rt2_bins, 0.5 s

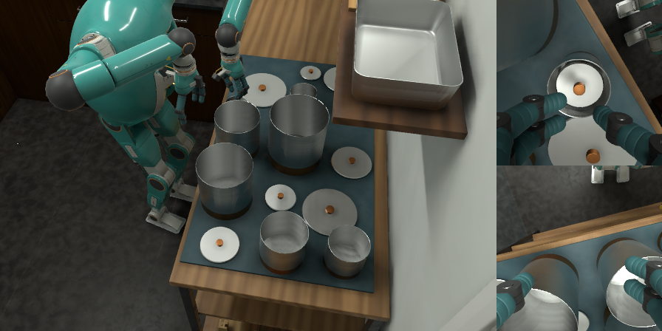R 353 -258 1115, 0 0 -100, 0 100 0, 82, tips 0 -50 146, 12 49 147, -12 49 147. L 388 -3 973, 7 5 -100, -90 44 -4, 23, tips 0 21 145, 12 -19 146, -12 -20 146. Base. Camera 844 -1069 2051, -22 57 -79, 93 36 0

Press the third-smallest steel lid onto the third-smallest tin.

0 128 128 128 128 128 128 88 128 128 128 128 128 128 128 128 128 164 187 129 126 130 129 193 128 128 128 128 128 129 128 128 128 128 128 128
